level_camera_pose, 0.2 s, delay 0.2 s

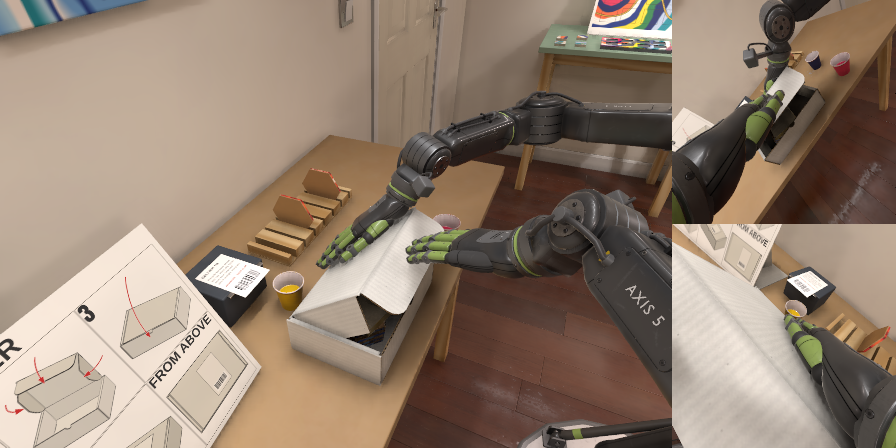R 48 545 592, 9 95 -31, -99 10 3, 29, tips 54 104 74, 27 144 97, 4 153 102, -18 144 97, -40 123 85. L 171 446 430, -5 100 7, 59 9 -80, 29, tips 55 -104 74, 26 -143 97, 4 -153 102, -18 -145 97, -40 -123 85. Base. Camera 614, -3 60 80, 100 5 0
R512636398509595469401510503029t500500500i500500500m500500500r500500500l500500500 L543612358495600507559509420029t500500500i500500500m500500500r500500500l500500500 B500500500

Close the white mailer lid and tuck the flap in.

R512637398506595470400507503029t501500500r500500501 L543612357495600507559509420029m500501501
